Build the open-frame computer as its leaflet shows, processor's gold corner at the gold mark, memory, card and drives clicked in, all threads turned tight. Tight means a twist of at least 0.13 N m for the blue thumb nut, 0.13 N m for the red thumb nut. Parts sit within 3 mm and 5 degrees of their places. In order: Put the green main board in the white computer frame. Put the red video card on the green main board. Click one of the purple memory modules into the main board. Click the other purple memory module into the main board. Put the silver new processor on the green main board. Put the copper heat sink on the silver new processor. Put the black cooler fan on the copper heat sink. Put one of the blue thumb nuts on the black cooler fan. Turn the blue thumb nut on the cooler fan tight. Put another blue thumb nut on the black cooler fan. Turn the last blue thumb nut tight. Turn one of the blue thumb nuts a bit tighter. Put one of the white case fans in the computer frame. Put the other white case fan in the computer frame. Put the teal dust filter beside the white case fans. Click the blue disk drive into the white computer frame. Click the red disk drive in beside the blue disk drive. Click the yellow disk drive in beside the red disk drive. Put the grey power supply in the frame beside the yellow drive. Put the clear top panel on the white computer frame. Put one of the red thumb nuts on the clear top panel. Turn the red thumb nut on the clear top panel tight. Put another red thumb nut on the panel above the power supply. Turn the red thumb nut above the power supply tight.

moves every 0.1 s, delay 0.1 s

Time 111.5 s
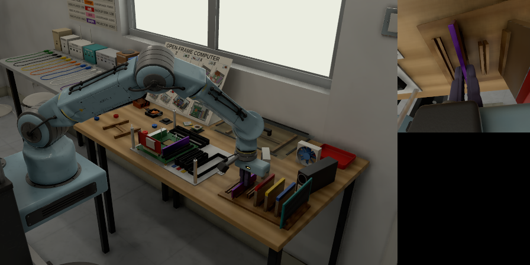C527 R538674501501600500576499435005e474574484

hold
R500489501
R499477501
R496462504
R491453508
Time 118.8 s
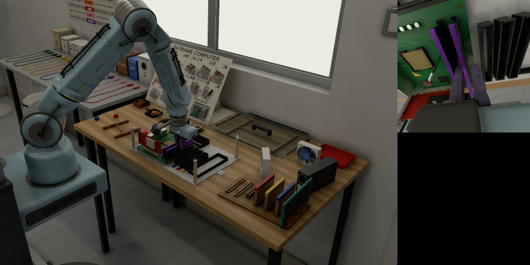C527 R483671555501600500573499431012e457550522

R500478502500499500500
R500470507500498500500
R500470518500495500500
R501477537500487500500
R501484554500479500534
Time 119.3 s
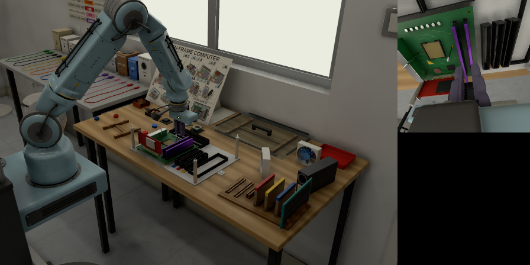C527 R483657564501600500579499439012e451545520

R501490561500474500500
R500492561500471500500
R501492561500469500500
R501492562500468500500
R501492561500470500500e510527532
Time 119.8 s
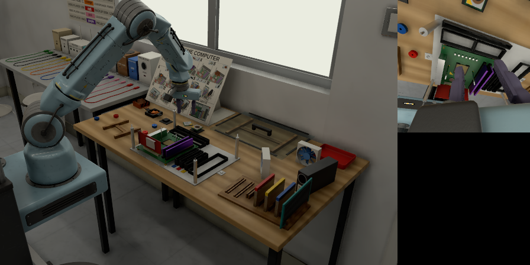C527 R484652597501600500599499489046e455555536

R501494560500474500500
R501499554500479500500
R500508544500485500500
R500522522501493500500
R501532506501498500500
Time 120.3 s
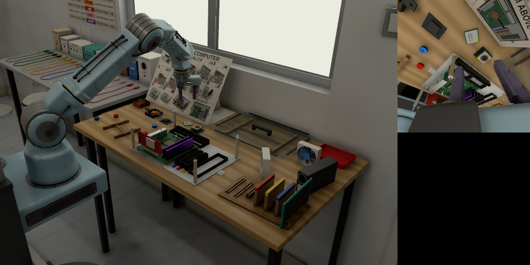C527 R484655622500600500597500524046e458569553

R501536500
R500536500
R500533500
R501526499
R500517499
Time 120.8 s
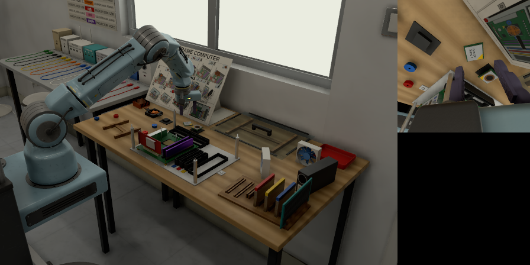C527 R484673622500600500597500524046e461578557

R500508500
R500503500
hold
hold
R500508500e504507500
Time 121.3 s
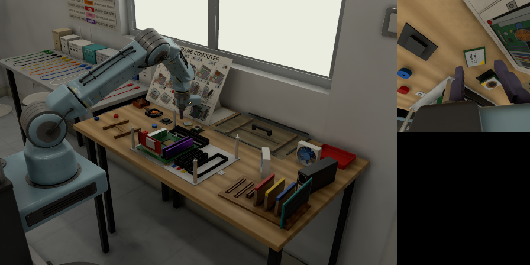C527 R484675622500600501597499524046e462580557

R501516500
R502516500
R502511500
hold
R501501500
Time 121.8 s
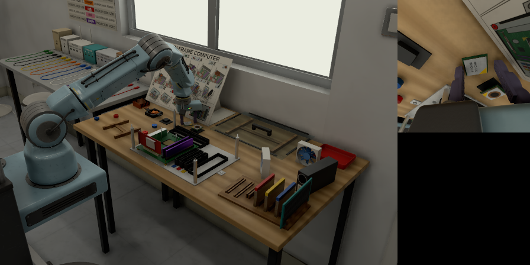C527 R485682622500600501597500524046e464584558

R500500500500501500460
R500500500500501500460
R500500500500500500460
R500500500500499500463
hold
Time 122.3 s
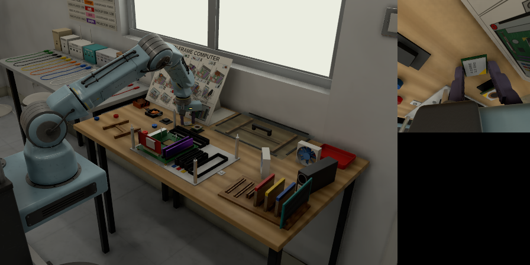C527 R485681622500600501597499523037e464584558

hold
hold
hold
R500488500
R500475500500501500500
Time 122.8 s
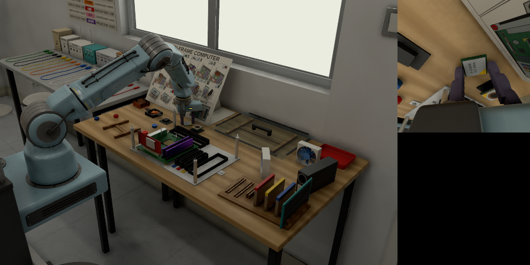C527 R485680622500600500597500524036e463583558

R500458497500503500500
R499449493499506500500
R497448486499514499500
R495455480499523499500e487464480
R496472477499529500500
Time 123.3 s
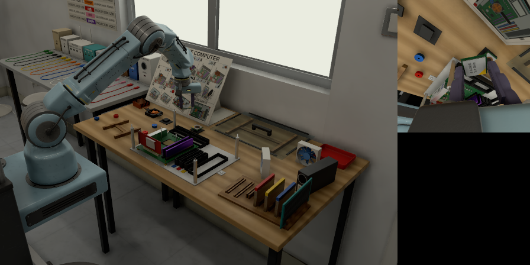C527 R484655617502600500600498502036e457565550

R497486477499532500500
R496497480499532500500
R496501481499532499500
R497504481499533500500
R496504482499533500500
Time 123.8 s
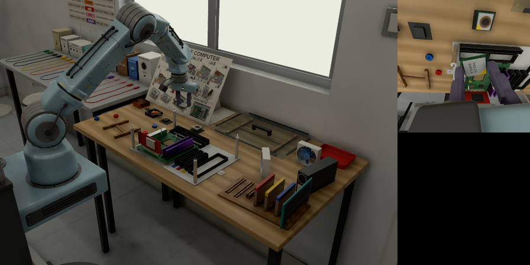C527 R482652605501600498583498445036e452556545

R497504483498533500500
R496503484498533500500
R496503484499533500500
R496503483499532500500
R496504483499532501500e497494495
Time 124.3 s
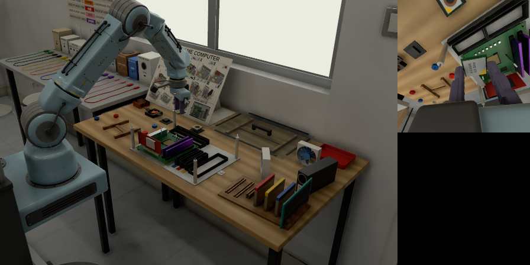C527 R480654596498600495535496406036e448552544

R497504483499532501500e498495495
R497504482499533501500e496494496
R496504482499533501500e495494496
R496505481499533501500
R495508480499533501500
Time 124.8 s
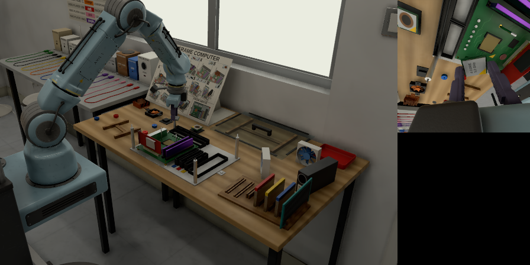C527 R478657586494600496474495404036e445549542

R495515479500532501500
R495522477500531501500
R496530480500523501500
R497533487500513501500
R499526494500506500500
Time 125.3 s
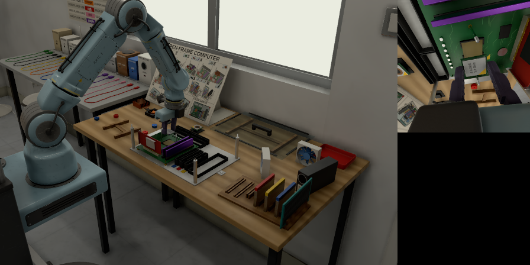C527 R475670576491600500433494426036e448551542

R500514498
R500506500500500500500
R500502500
hold
hold
R500502500
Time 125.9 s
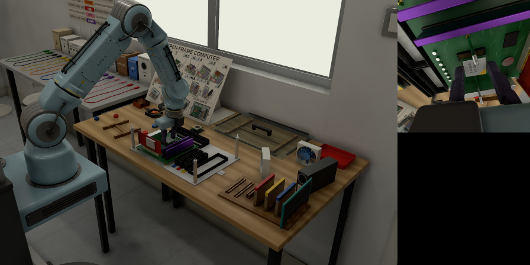C527 R475674576491600500432494427036e450554544

R500504500
R500505500
R500504500
R501502499
R503501498499500500500
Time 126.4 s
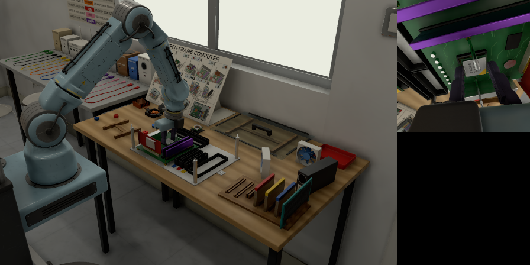C527 R475676576491600500432494427036e451555545

R502501498497500497500
R502501499495500495500
R503501500
R504500502499500498500
R503501501503499496500
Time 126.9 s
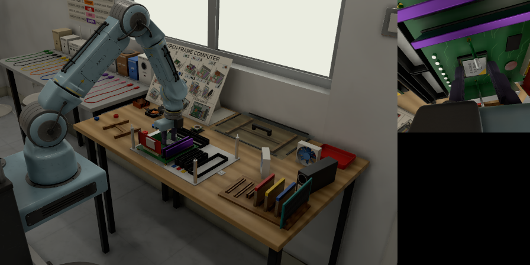C527 R476676575495600495431493428036e448555549

R502501500505499495500
R502501499504499496500
hold
hold
R500500500500500500500
